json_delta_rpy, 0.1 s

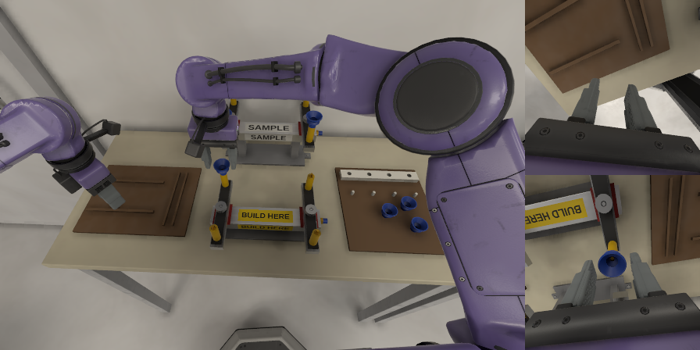R 511 75 1020, 0 0 -100, 9 100 0, 50. L 437 318 1002, 0 0 -100, -64 -77 0, 38. Base. Camera 125 -4 1465, 61 -3 -79, -5 -100 0

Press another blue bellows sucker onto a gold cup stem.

{"right": {"position": {"x": -1.4, "y": -9.1, "z": 6.4}}}
